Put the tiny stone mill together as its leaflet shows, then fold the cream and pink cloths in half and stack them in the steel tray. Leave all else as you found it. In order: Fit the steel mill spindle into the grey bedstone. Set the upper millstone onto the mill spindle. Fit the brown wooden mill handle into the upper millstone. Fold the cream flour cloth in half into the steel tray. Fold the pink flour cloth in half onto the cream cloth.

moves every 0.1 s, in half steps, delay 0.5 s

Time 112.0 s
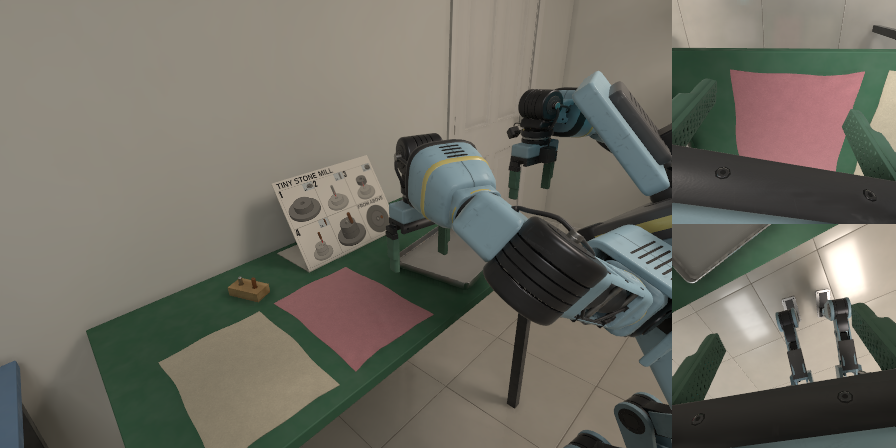C524 R616590478500600500589500546110e684563499 L532597414499600500411500454110e552562342

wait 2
L499502498
L499506496501502497500
L498510494503502497500
L497512492504504494500
L497514491504506494500
L499520490506506494500
L499524492508508491500
L501528496507510489500
L503532497508514491500
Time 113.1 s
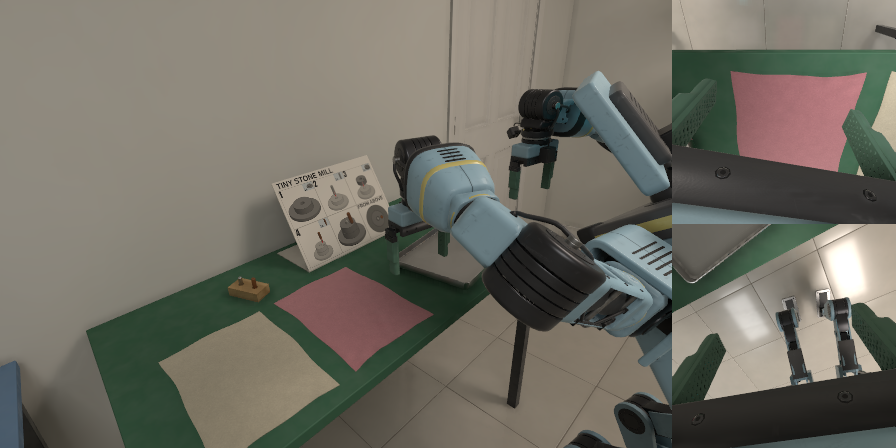C524 R616590478500600500589500545110e684563499 L532599413501600501411501455110e551565341

L507534502510516491500
L509534508509518489500e482550497
L513534513509520489500e477556506
L515536520511524490500e476558510
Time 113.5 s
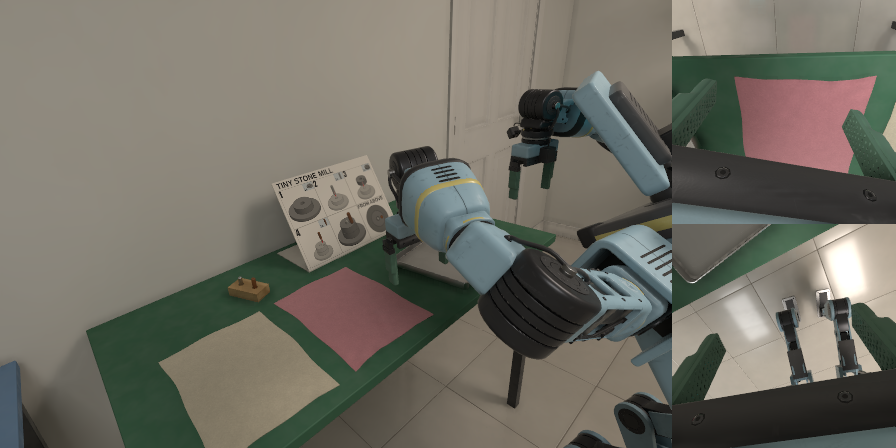C524 R616590478500600500589501545110e684563499 L532603411506600506409508459110e549572338

L520534527512528492500e476554516
L526530534510530492500e473556526
L530528539511532494500e473552532
L533524544511536496500e474544536
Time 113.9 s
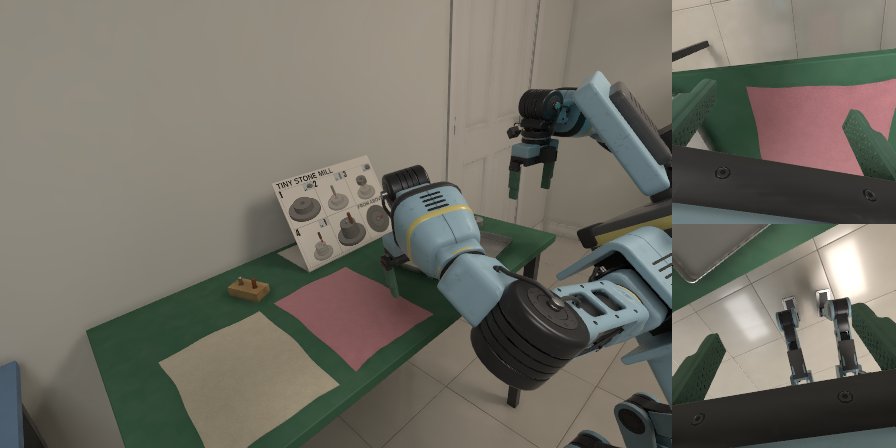C524 R616590478499600500589501545110e684563499 L533610412515598511406518471110e546582336

L536518545509538497500e475536546
L539514548508538499500e473532553
Re502498499 L542510549509540503500e476522556
L543504549508540506500e477514558
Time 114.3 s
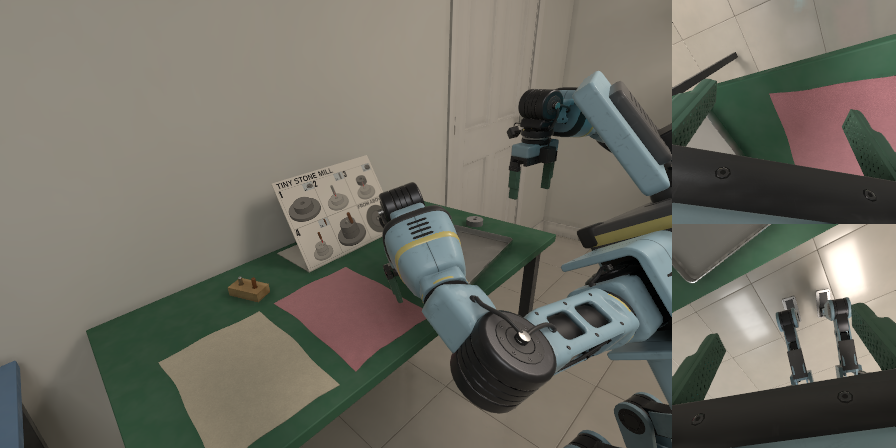C524 R616590478500600500589500545110e684563499 L537617417525596515404526493110e541594340

L547498548507542508500e479504564
L546496544506542511500e483494563
L540494539506540511500e486488559
L539492536504538511500e489480556
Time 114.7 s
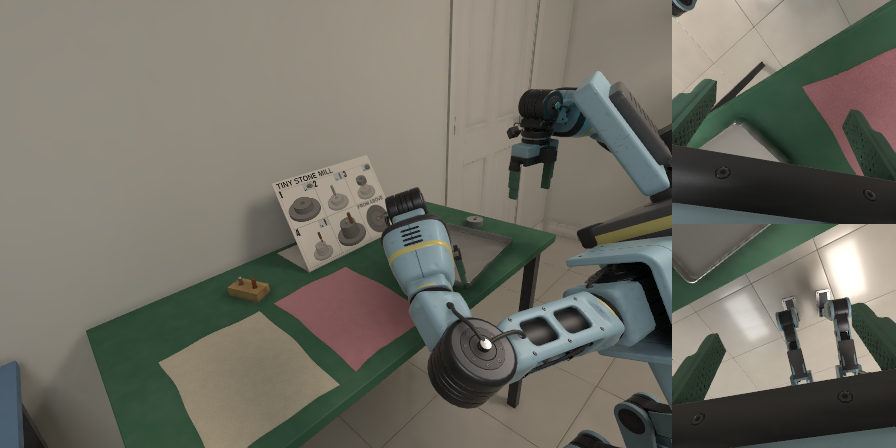C524 R616590478500600500589500545110e684563498 L545622427531594514406528522110e535603350

L538490532502534514500e492474553
L536488526501532516500e495472550
Re500498500 L530490522501530516500e499472547
L525490519501528516500e503470541
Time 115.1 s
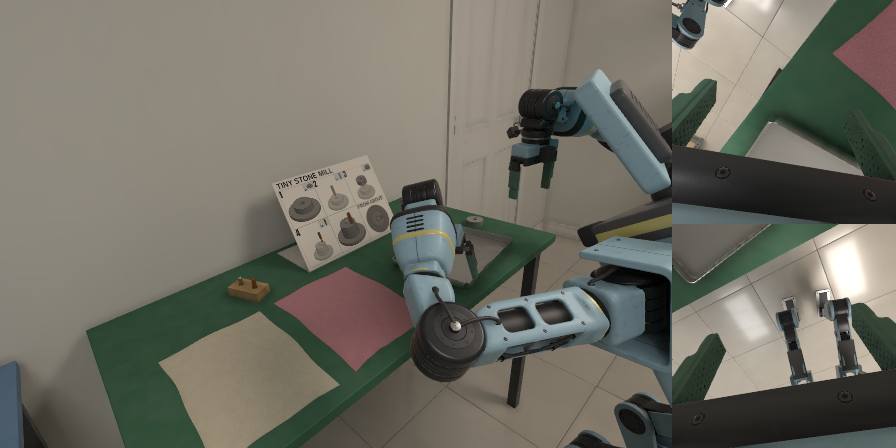C524 R616590478500600500589500545110e685562499 L554622437529595510416520551110e531604363

L524490515501524515500e504470537
L521488512499522515500e505464528
L516490510498518513500e506466525
L513492508499516511500e506478523
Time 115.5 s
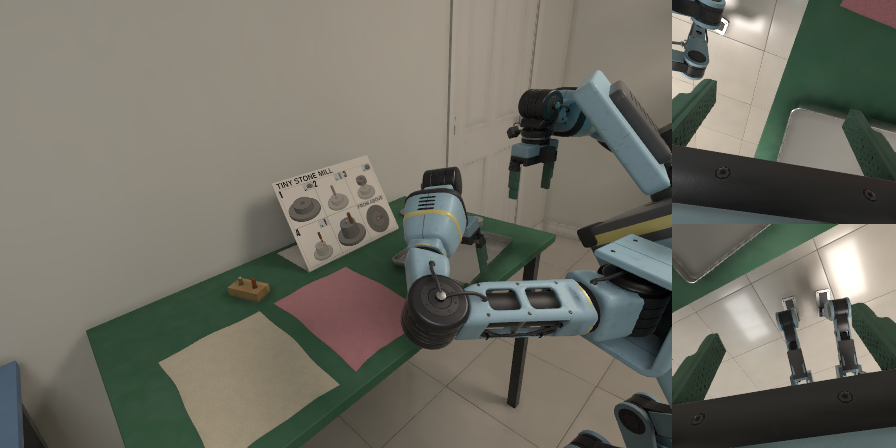C524 R616590478500600500589500546110e684563498 L563620444521598505432511572110e529599376

L509494508499512511500e506478517
L506496504499508509500e504484511
L505494503499506504500
L503498501501504502500
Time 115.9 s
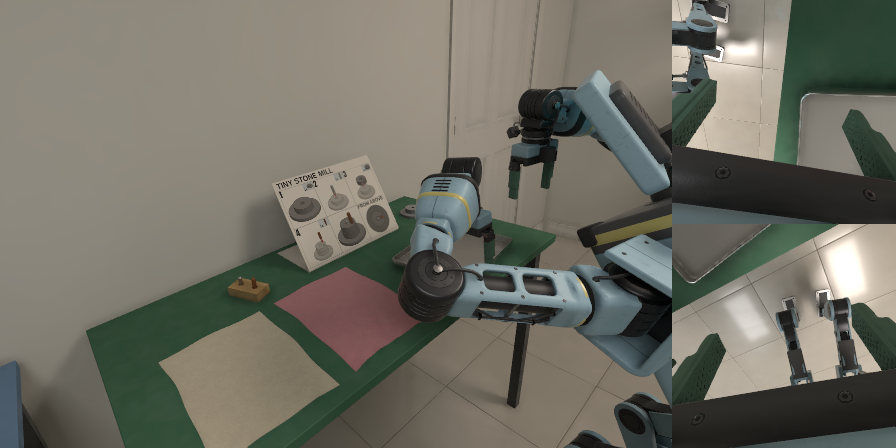C524 R616590478500600500589500545110e685563498 L568618448509600502446504584110e530591384

hold
L500500500
hold
hold
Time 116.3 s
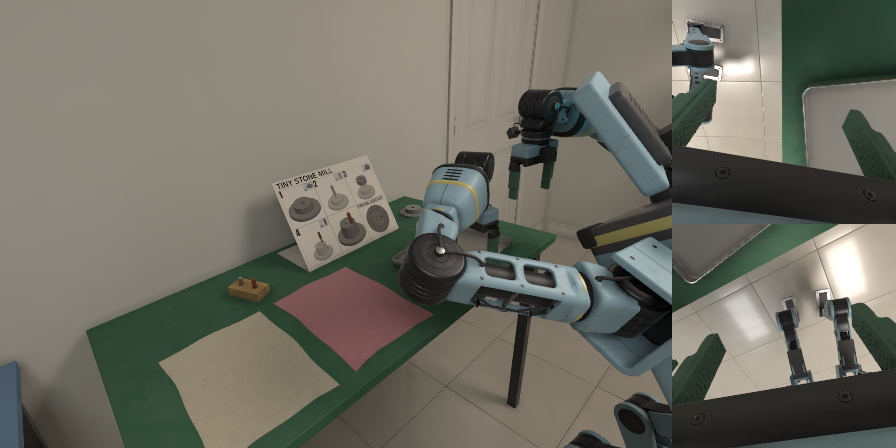C524 R616590478500600500589500545110e684563498 L570616449501600500454500589110e531587388

hold
R499500498498500501500
R496502493494500502500
R492504488491500503500
R489506485484502503500
R485506480480502504500
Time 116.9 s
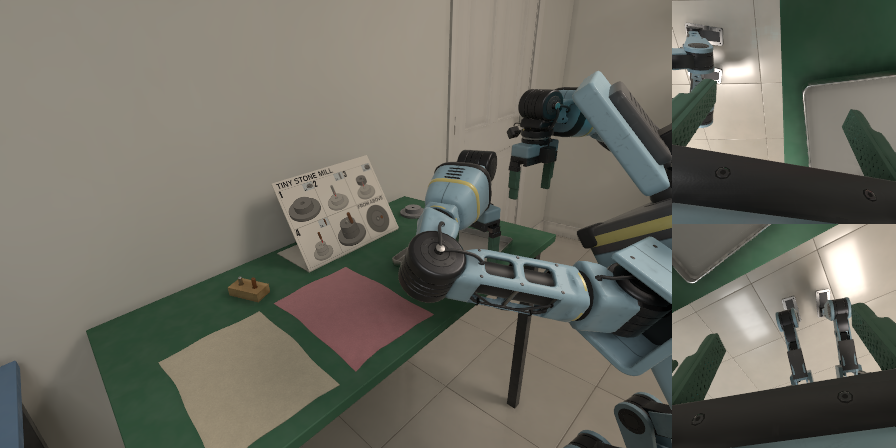C524 R616590478500600500589500545110e684563498 L571616450500600500456500590110e531586388

R481504475477502506500
R480502471471504507500
R477502468466504507500
R475498464463506508500
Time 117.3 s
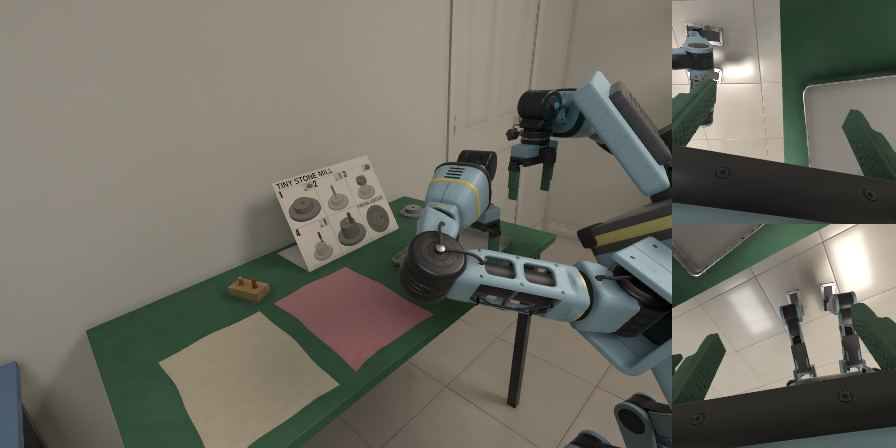C524 R615591476498600494589504545110e684564499 L571616450500600500456500590110e531586388

R472492461456506508500
R471486463452508507500
R470478466447510507500
R470470468443512506500
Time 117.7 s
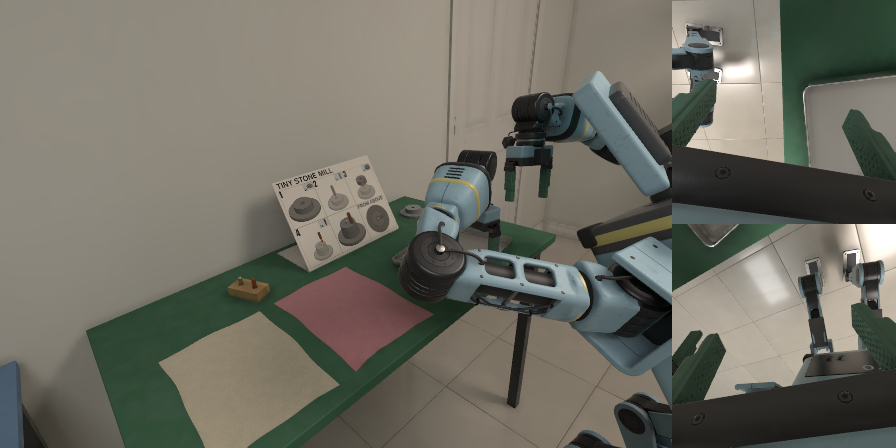C524 R610592470493597475590517541110e682569501 L571616450500600500456500590110e531586388

R468462475438514504500
R466456486434514503500
R466448499429516500500
R465440516423518498500
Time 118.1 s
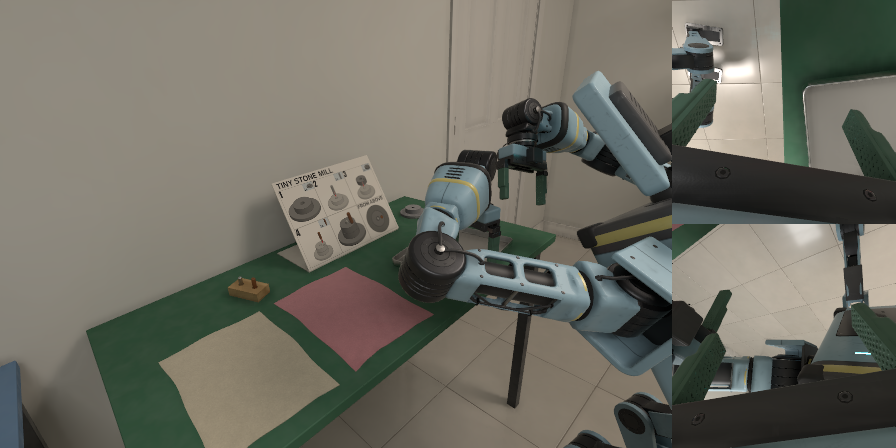C524 R604589462485582445590534527110e680578504 L571616450500600500456500590110e531586388

R463432529419520491500
R467426528420520482500e501552504
R473426515432518472500e509522508
R481428500441512462500e516498510
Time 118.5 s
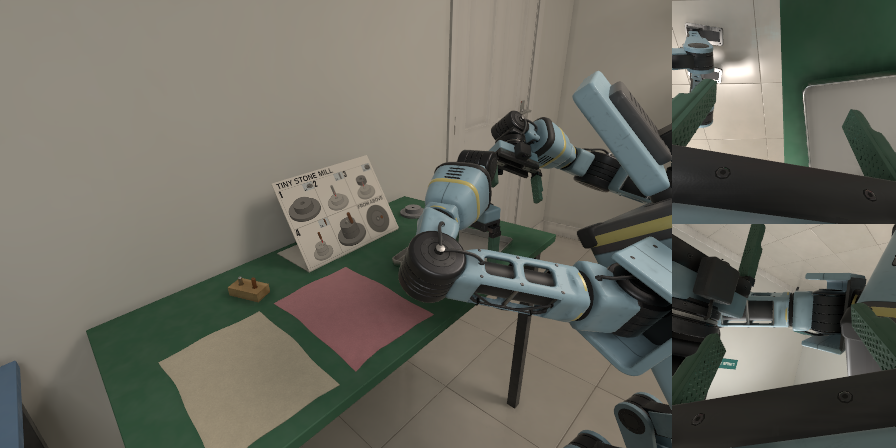C524 R597581458475547415590543498110e677590506 L571616450500600500456500590110e531586388

R481432494443510456500e514488510
R478438497442508452500e514486510
R474448504441506450500e516484510
R470458510438504447500e520482510
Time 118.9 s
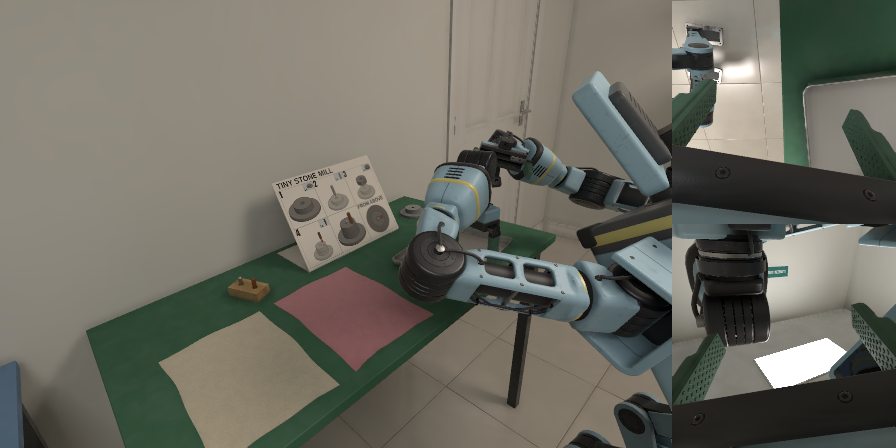C524 R589566463463497407590523464110e676604507 L571616450500600500456500590110e531586388

R466470518435504443500e520482510
R461486523434504440500e518486509
R459500528433506438500e518482509
R458518533431508437500e518480509
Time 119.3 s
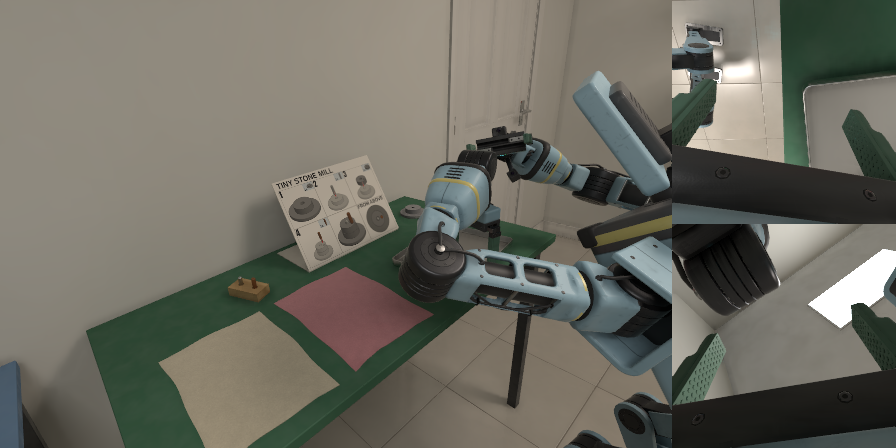C524 R585551463452472417587474458110e679602509 L571616450500600500456500590110e531586388

R458536539428508435500
R461554540427510433500
R463568542432516434500
R464572537449524441500
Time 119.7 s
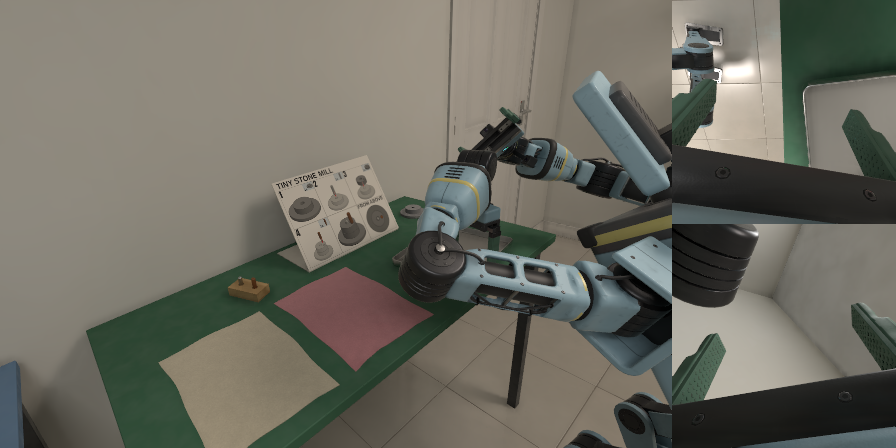C524 R577546467434460437563424483110e683598511 L571616450500600500456500590110e531586388

R464572533475532449500e497460492
R466566526500536456500e486460484
R473566521515536455500e484450478
R485566520522534453500e480446473
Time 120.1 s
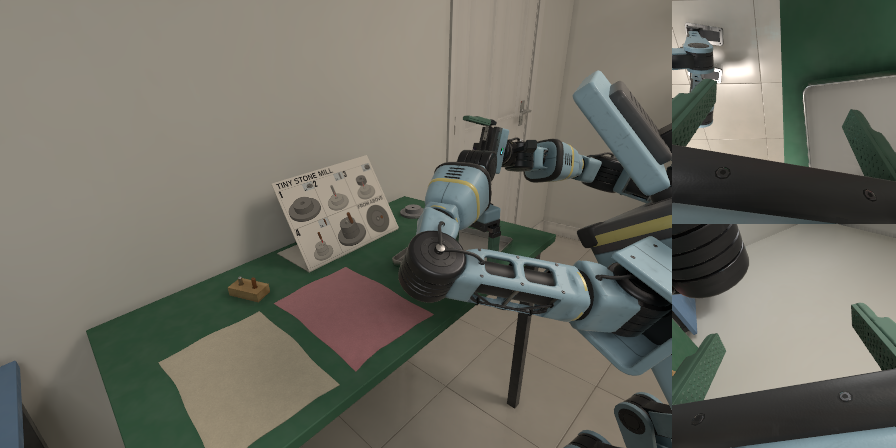C524 R568555476412470463520406529110e687594513 L571616450500600500456500590110e531586388

R498570520524530450500e485452473
R512576523519528449500e485456473
R528576539502534449500
R541578560470548453500
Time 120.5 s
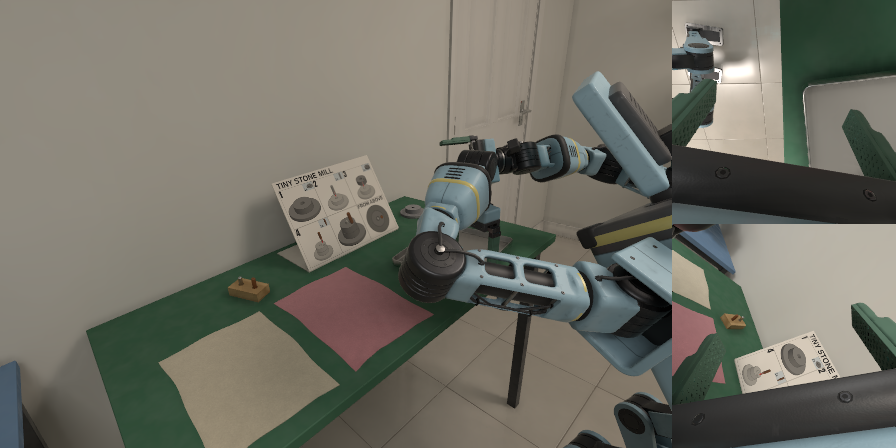C524 R561570483401501489495410542110e688587511 L571616450500600500456500590110e531586388

R548574570446560463500e501492496
R550564568439564476500e504492499
R550554557443564481500e505500503
R554550548446564484500e504504505
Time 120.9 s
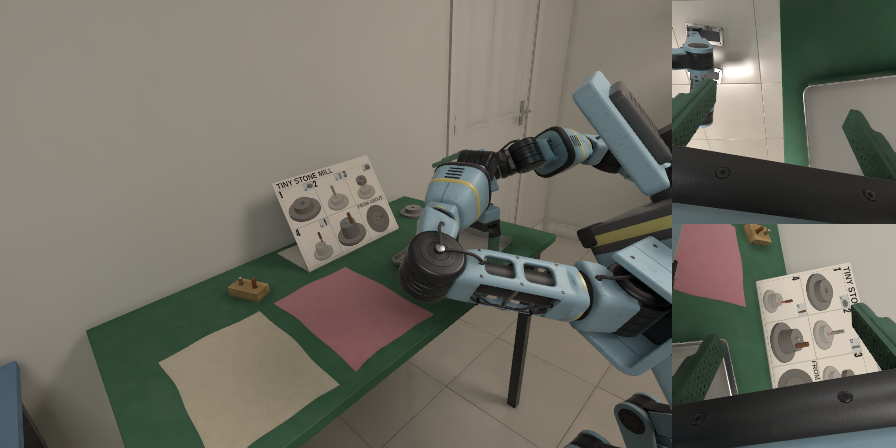C524 R561586488408537514469411534110e684576506 L571616450500600500456500590110e531586388

R553546539451562485500e506502504
R553542533455560483500e503504503
R553538527459558484500e503504503
R553534520463556485500e503502503
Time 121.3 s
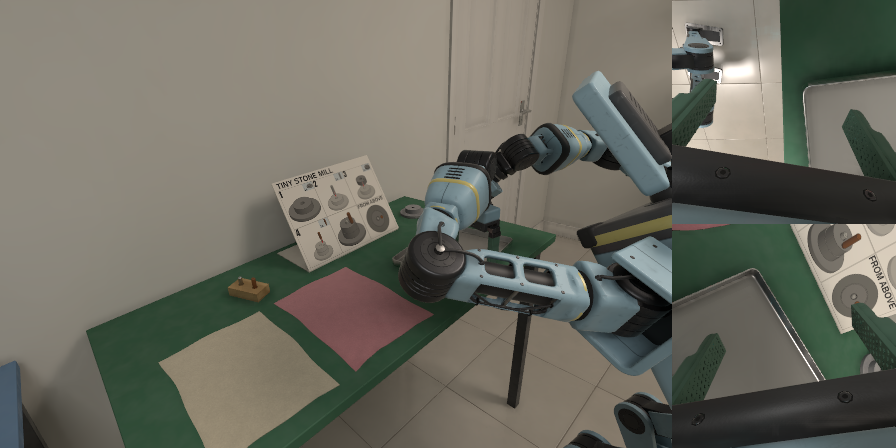C524 R572601502431566528476442577110e684573504 L571616450500600500456500590110e531586388

R551528515467554483500e503500501
R548524512470550485500
R547522508474548485500
R544518505476544485500
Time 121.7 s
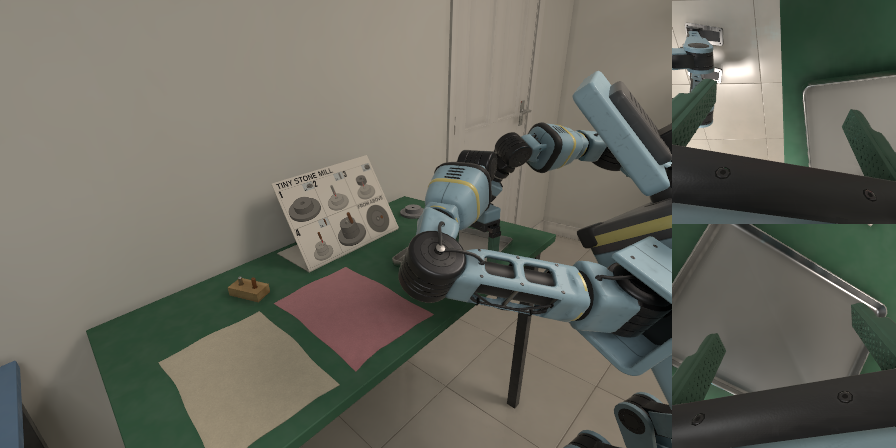C524 R584611510453584527513476596110e685574505 L571616450500600500456500590110e531586388

R540514501479540486500
R536512501480538485500e502498499
R534508501485534486500
R529506499487530487500
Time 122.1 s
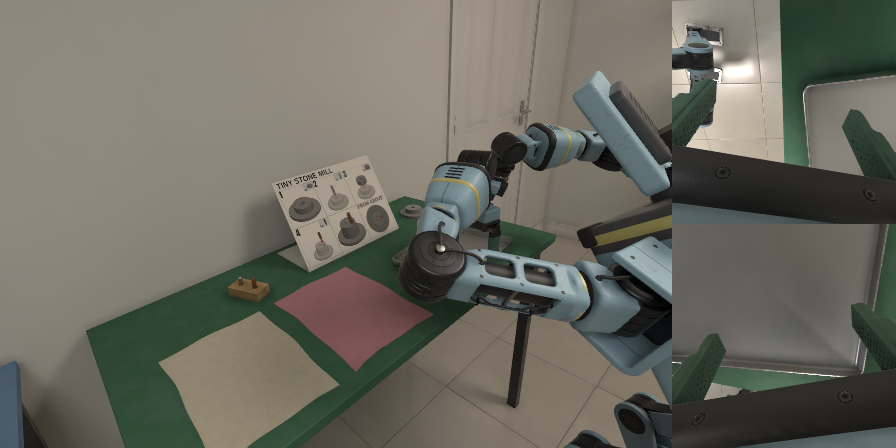C524 R595617513472594520549496587110e686575506 L571616450500600500456500590110e531586388

R527504498488526489500
R523504499489522491500
R518502498491518492500
R514502498494516494500
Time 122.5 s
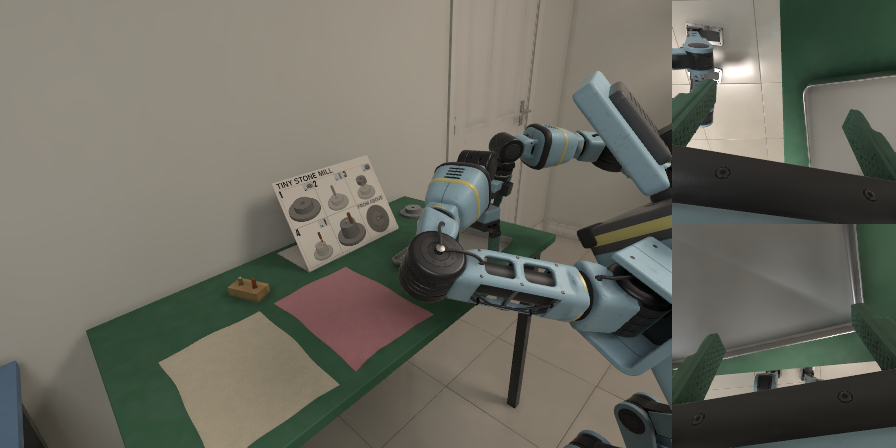C524 R604620513487599510573502568110e687576507 L571616450500600500456500590110e531586388

R512502498496512493500
R509502501496508495500
R504500501
hold
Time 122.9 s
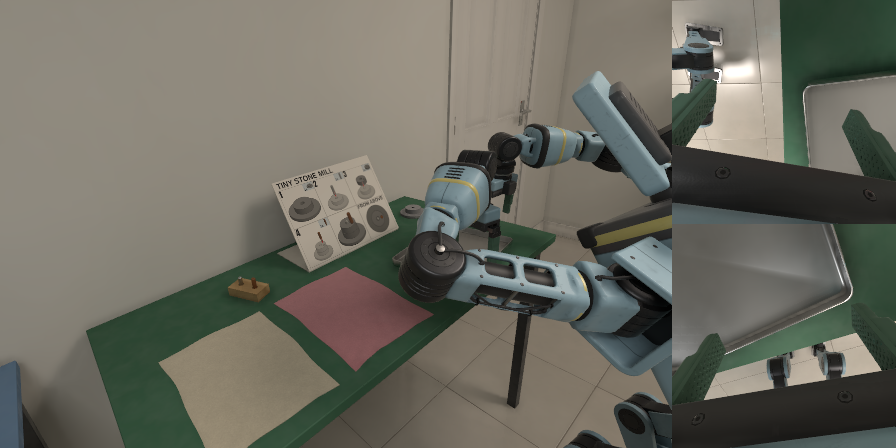C524 R609621513496600503585502553110e687576507 L571616450500600500456500590110e531586388

hold
hold
hold
B501502500
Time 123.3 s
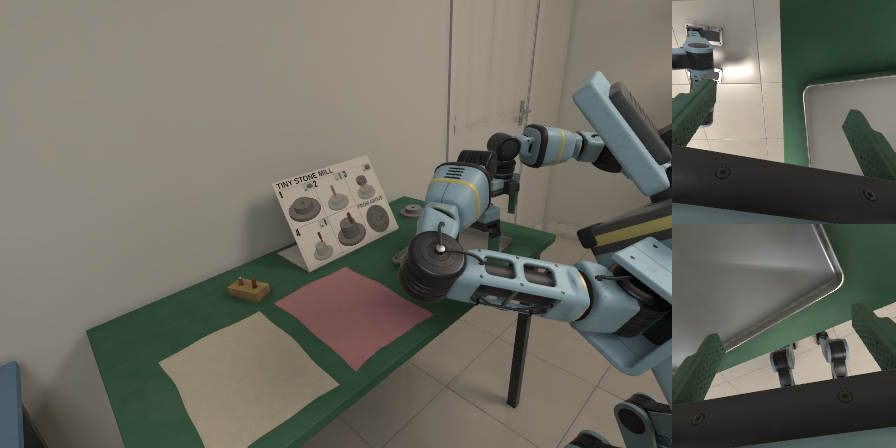C524 R612622512500600500589500546110e687576508 L571616450500600500456500590110e531586388

B503505501
B504507502
B505510502
B506512503
B508514503
B509516504
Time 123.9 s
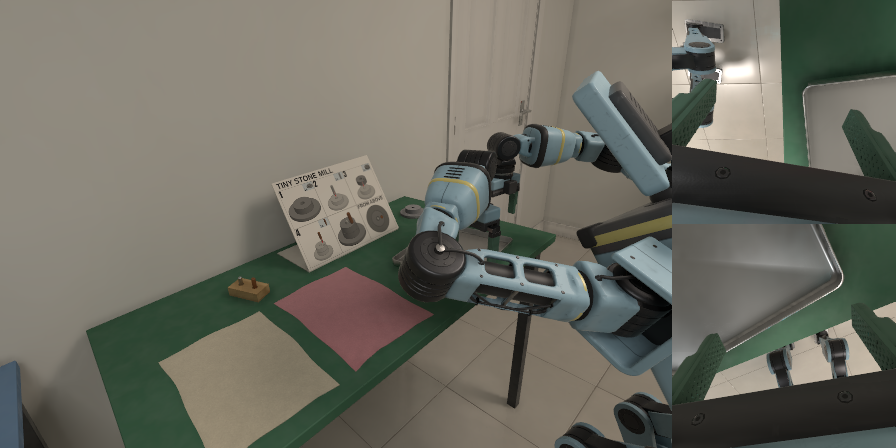C524 R611621512500600500589500546110e687576508 L570616450500600500456500590110e531586388

B510518504
B511521505
B512523505
B513524505
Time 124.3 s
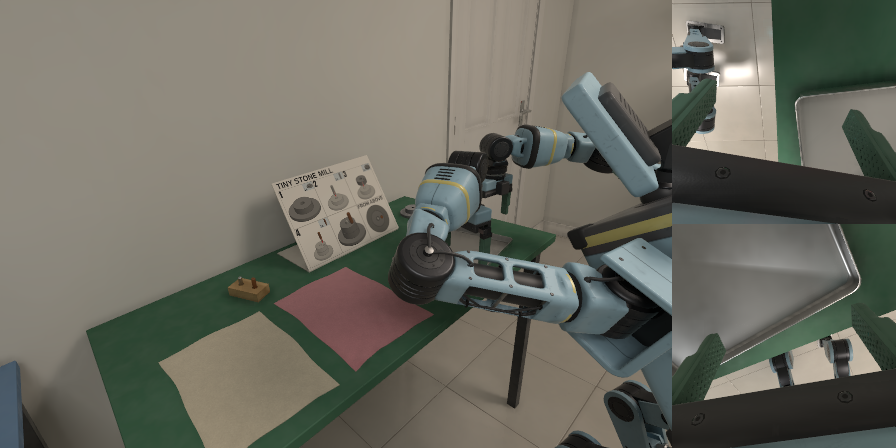C524 R605621512500600500588500547110e682576508 L564616449500600500455500589110e526586387

B514526506
B516528506
B516530507
B517532507
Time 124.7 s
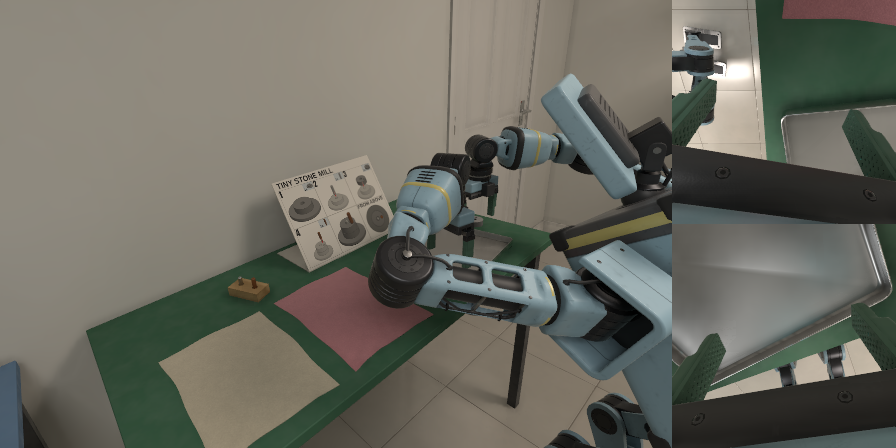C524 R594621511500600500588500548110e671576508 L554616447500600500454500589110e517586386

B518533507
B518534507
B519535508
B520536508
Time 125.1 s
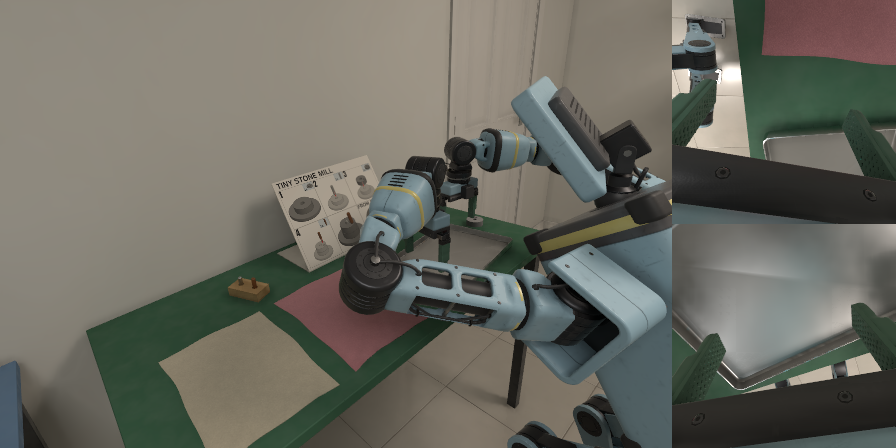C524 R578621510500600500587500549110e656576508 L539616445500600500452500588110e504586383

B520537509
B520538509
B521539509
B521540508
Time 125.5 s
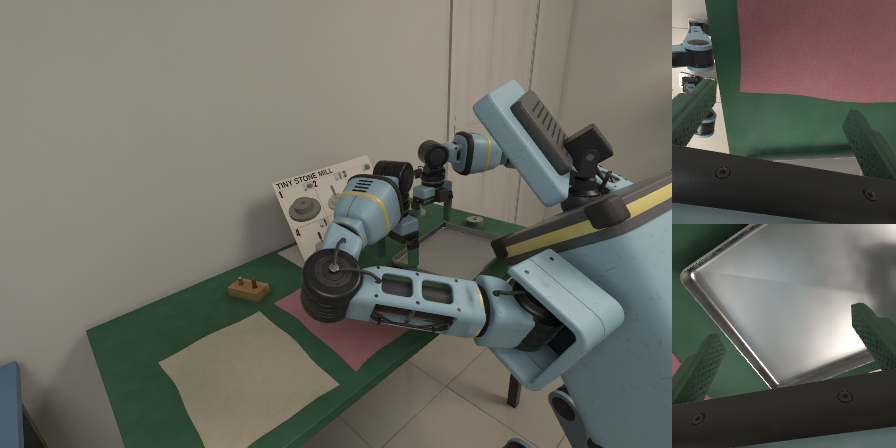C524 R558622508500600500586500551110e637576508 L521616443500600500450500587110e488586379

B521540509
B521540509
B522540509
B522540509
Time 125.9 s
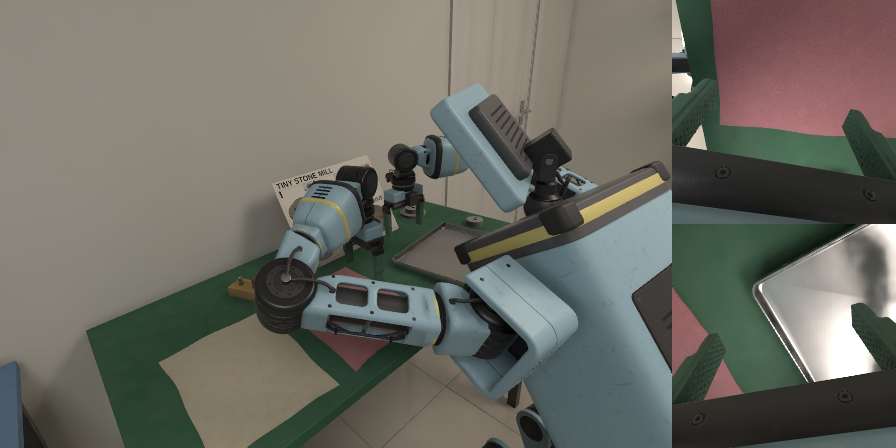C524 R536621505500600500584500554110e615576507 L501616439500600500448500585110e470586375

B521539509
B521539509
B521539508
B521538508
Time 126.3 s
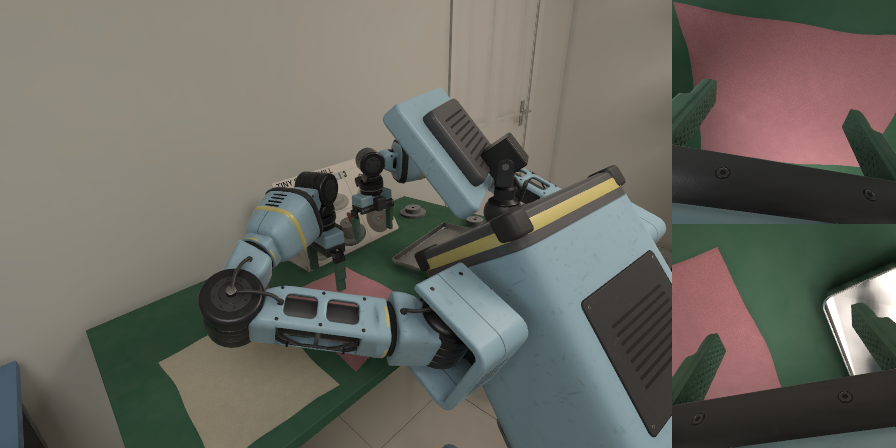C524 R513621501500600500583500556110e592576505 L480616434500600500446500584110e450586369

B520537508
B519536508
B519536508
B518535508
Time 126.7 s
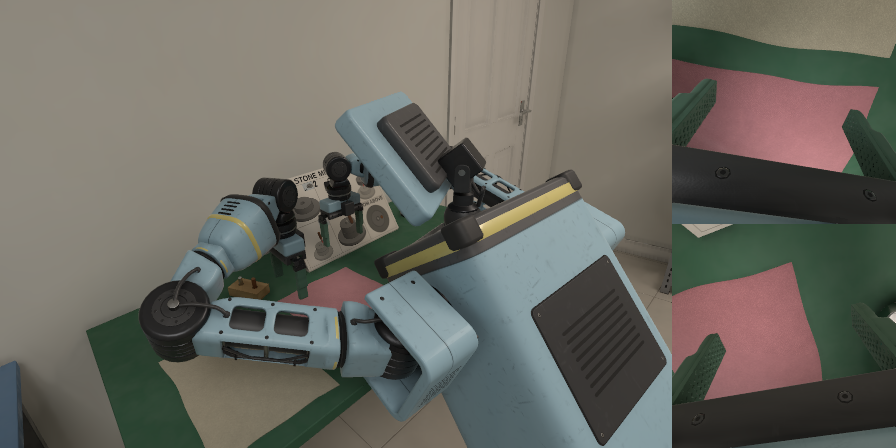C524 R491621497500600500581500558110e569576503 L459616429500600500443500582110e431586363

B518533508
B517531507
B516529506
B515528506
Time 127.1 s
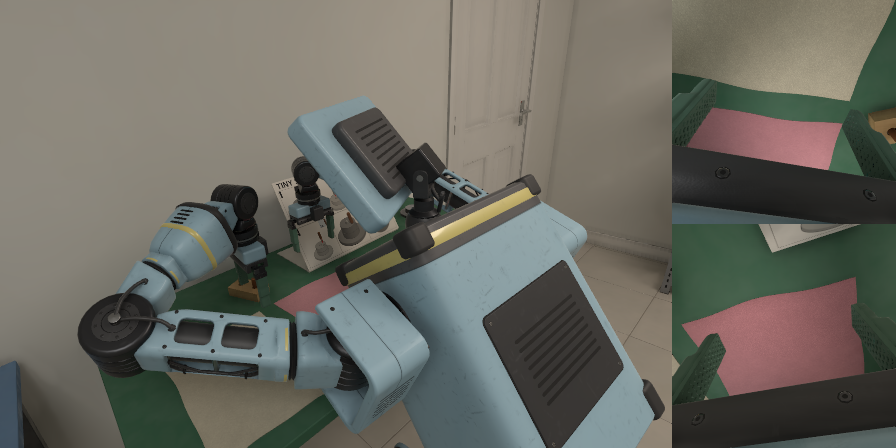C524 R469621492500600500580500560110e548576501 L440616424500600500441500581110e413586357

B514527506
B513525506
B512522505
B511520505
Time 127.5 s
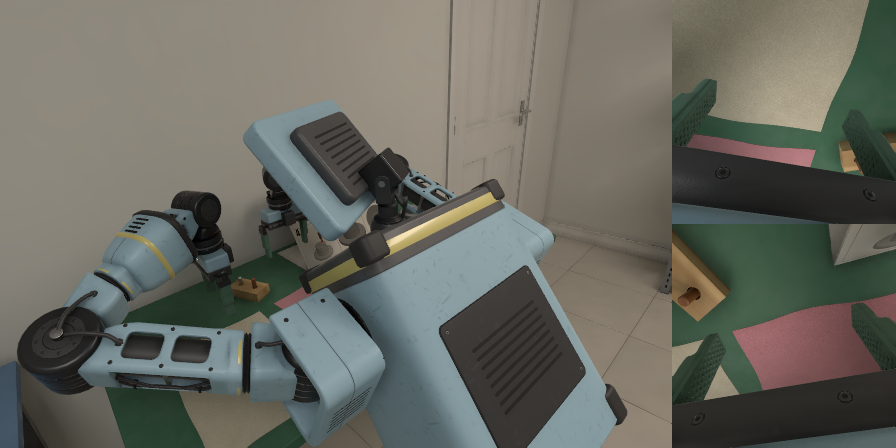C524 R451622488500600500579500562110e528576498 L422616418500600500440500580110e397586351

B510518504
B509516503
B508514503
B507512503
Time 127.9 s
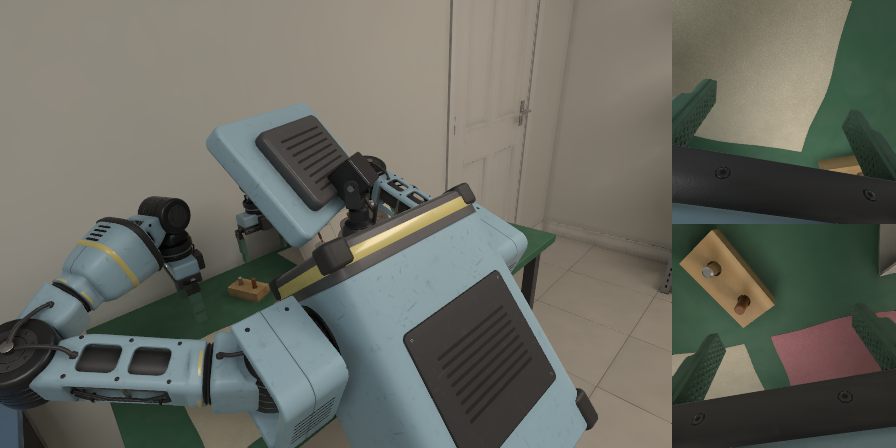C524 R436622484500600500577500563110e513576495 L409616414500600500438500579110e385586346

B505510502
B503507501
B502504501
hold
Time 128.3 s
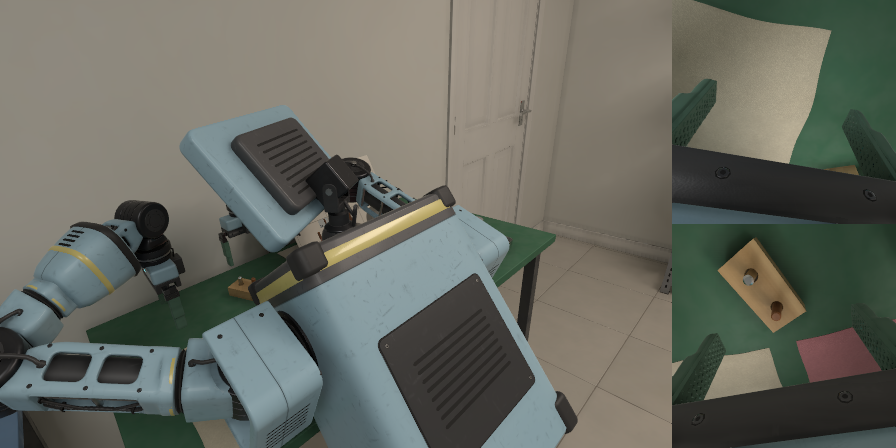C524 R426622481500600500577500564110e502576493 L400616411500600500437500578110e376586343

hold
hold
hold
hold
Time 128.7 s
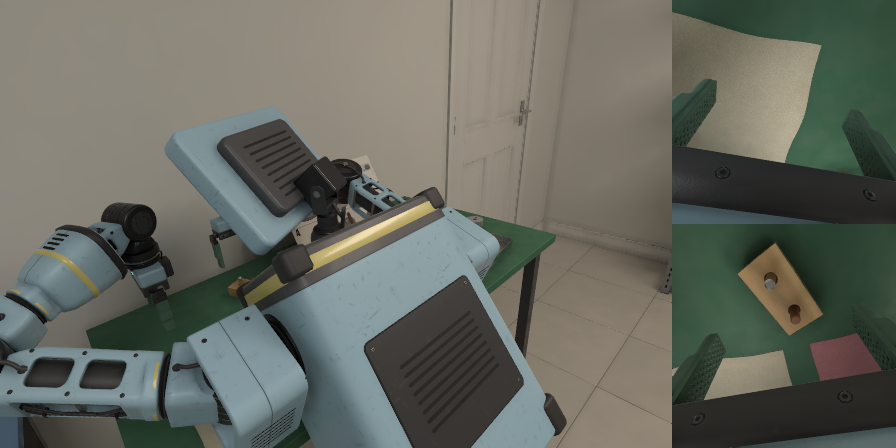C524 R421622480500600500576500565110e497576492 L395616409500600500437500577110e371586341

R498502501500500500460
R498506501500500500460
R496508501500500500460
R494510502500500500460
R495510504500500500461
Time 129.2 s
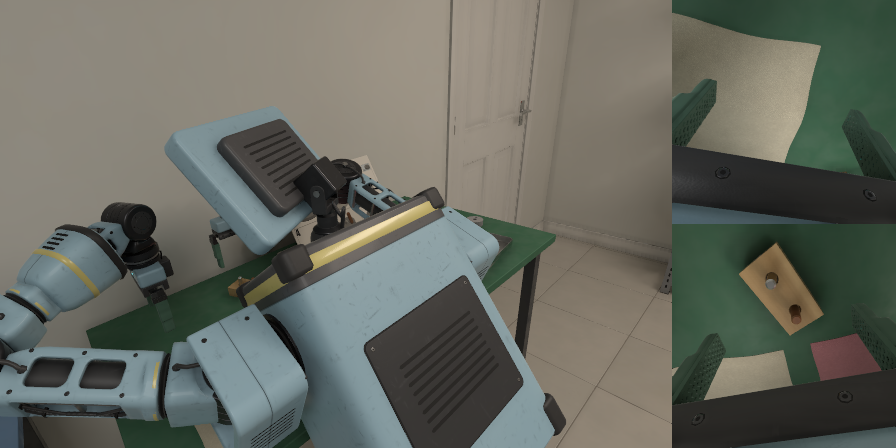C524 R421621480500600500576500565110e496576492 L395616409500600500437500577110e371586341

R497510503
R494510502
R492514503
R489526506
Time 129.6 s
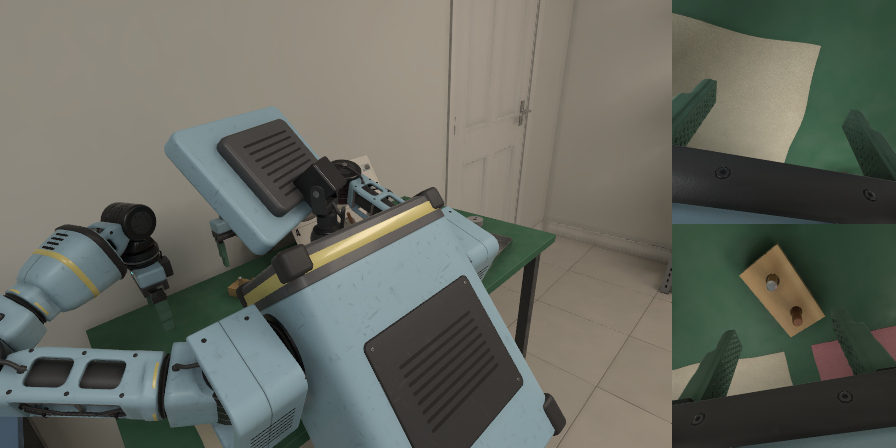C524 R421623480500600500576500565071e496577492 L395616409500600500437500577110e371586341

R484542509
R484562508500498500500
R487572506
R493554504e497522503
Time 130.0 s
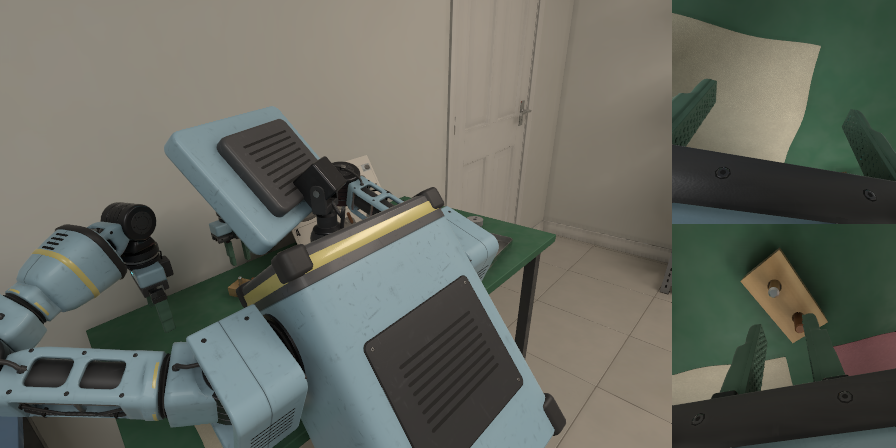C524 R419625481500600500576500565032e495578492 L395616409500600500437500577110e371586341

R498530501
R499512498
R500504500
hold
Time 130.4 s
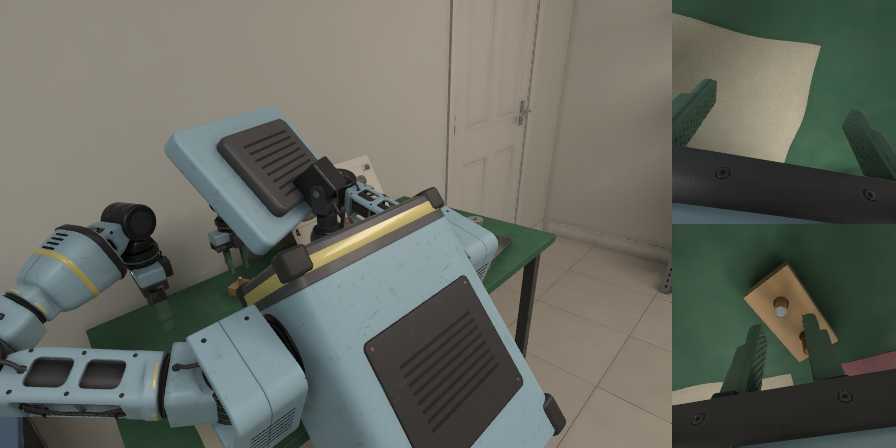C524 R417634482500600500576500565032e492584492 L395616409500600500437500577110e371586341

R500498500500500500468
hold
R500500500
hold
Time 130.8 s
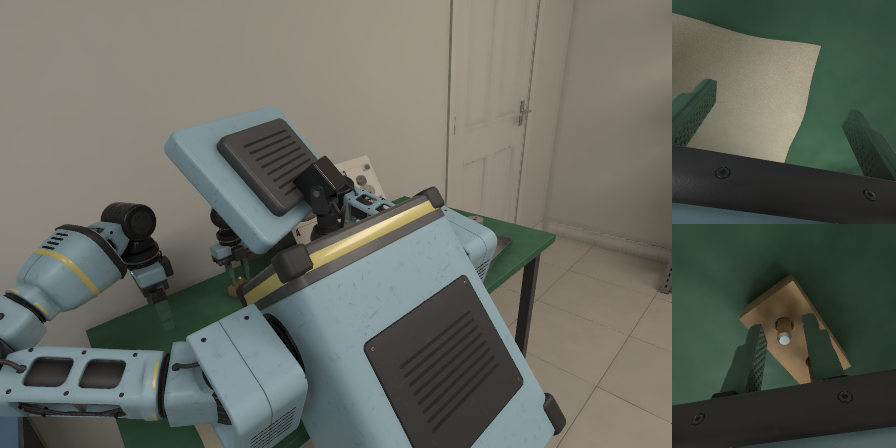C524 R416642482500600500576500565032e491587492 L395616409500600500437500577110e371586341

hold
hold
R500474500
R503448501
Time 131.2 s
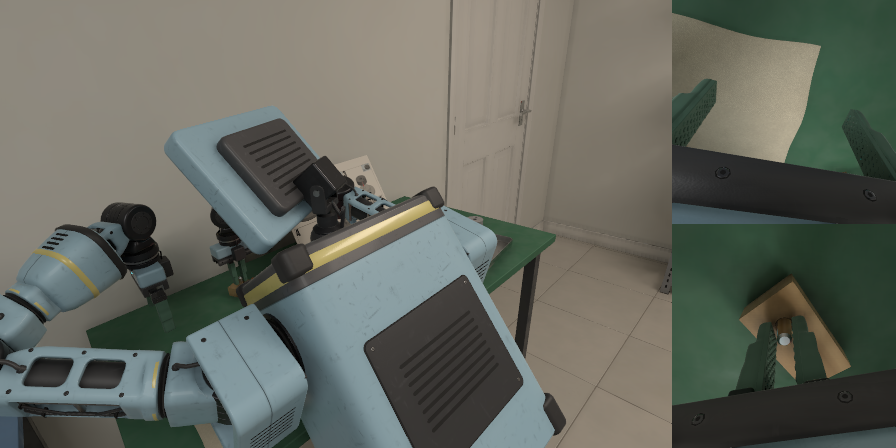C524 R416642483500600500576500565011e491587492 L395616409500600500437500577110e371586341

R523428505
R548428512
R576450521e571466544
R597482527e590476555
R606498528
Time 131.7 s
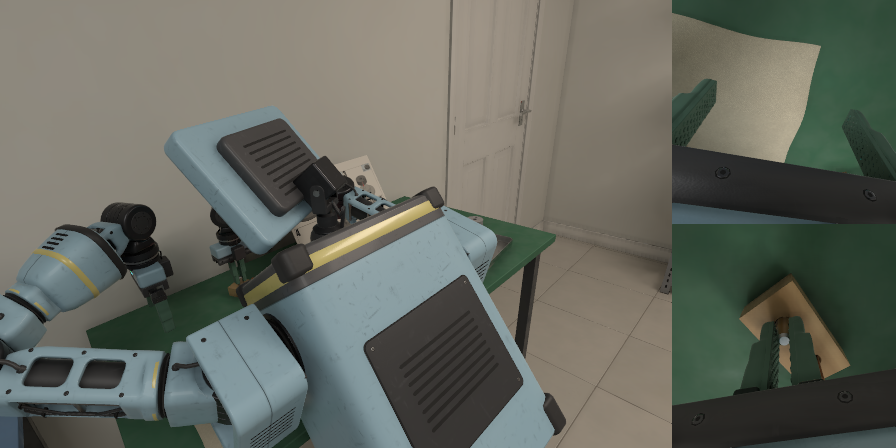C524 R416640483500600500576500565011e492587492 L395616409500600500437500577110e371586341

R606500528
R605500531
R604500535e604504535
R602502542e604504527
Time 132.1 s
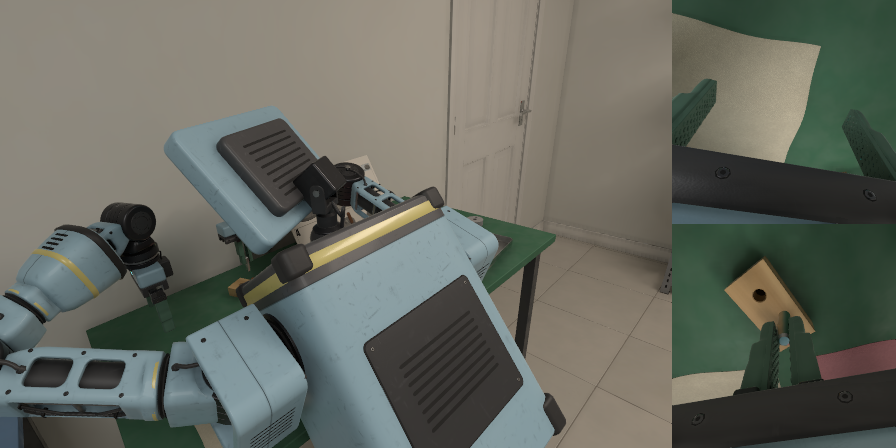C524 R425626485500600500576500565011e501579497 L395616409500600500437500577110e371586341

R598502550e604510521
R593500558e595518515
R589500565e595518509
R586500570e589518502
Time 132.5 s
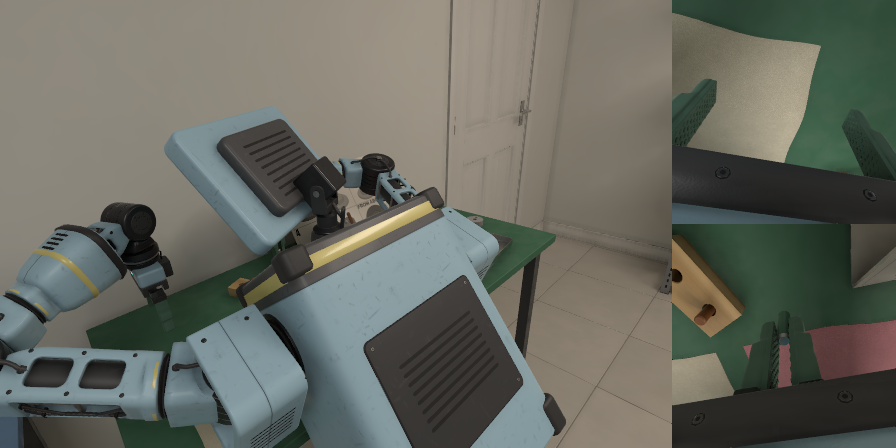C524 R448626491499600500576500565011e523578508 L395616409500600500437500577110e371586341

R583500572e583520498
R581500572e576520494
R581500572e573522491
R583500572e570522488
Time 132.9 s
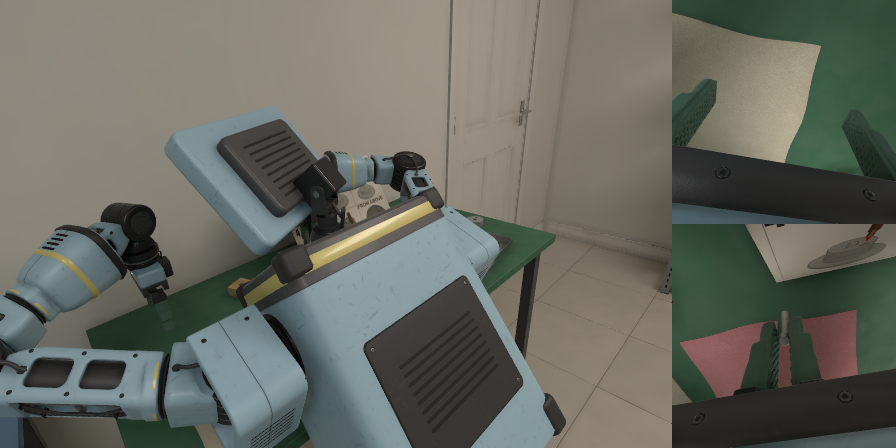C524 R470626501500600500576500565011e545581513 L395616409500600500437500577110e371586341

R581500572e561520486
R581500572e554516484
R578500569
R566498558
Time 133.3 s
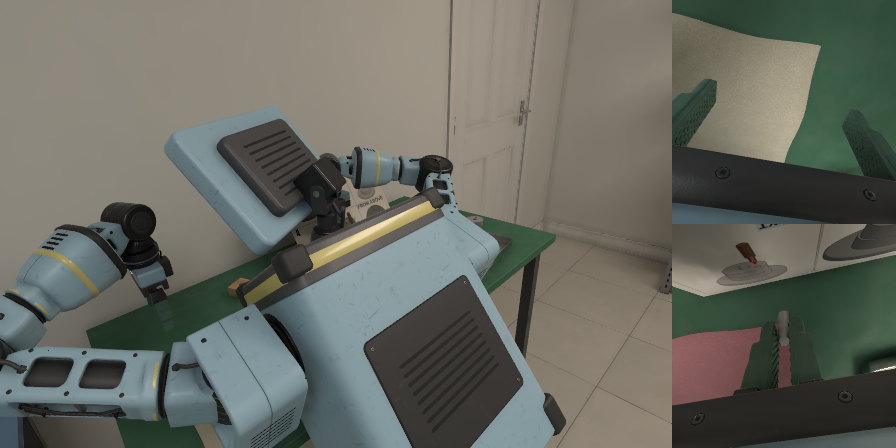C524 R489626517500600500576500565011e564585512 L395616409500600500437500577110e371586341

R548498543
R525500523
R506500506
hold
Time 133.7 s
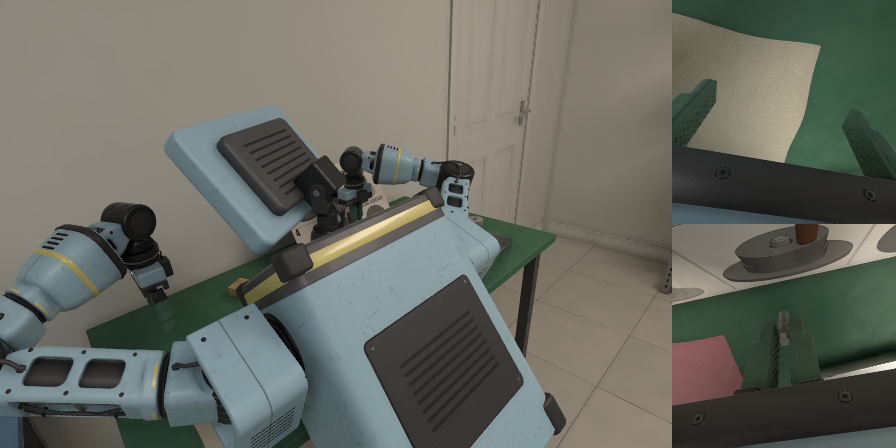C524 R507626533500600500576500565011e578589509 L395616409500600500437500577110e371586341

hold
hold
R500500500 B500497500
B499491500
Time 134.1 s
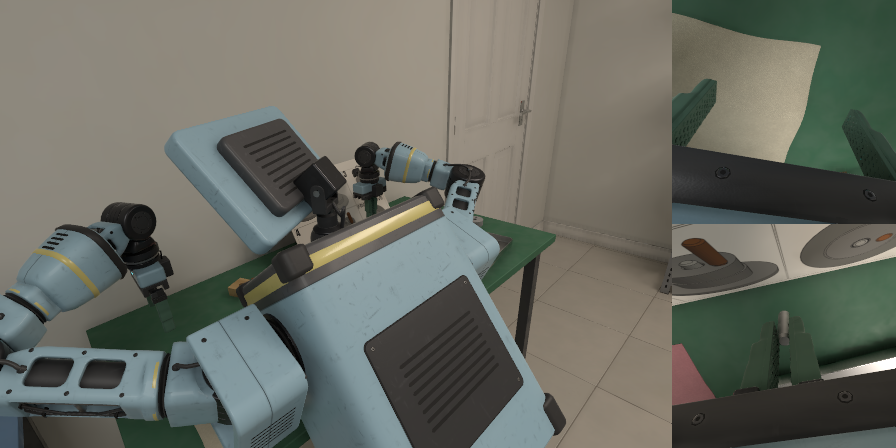C524 R518626542500600500576500565011e583592507 L395616409500600500437500577110e371586341

B498485500
B497479500
B497475501
B496471501
B496468501
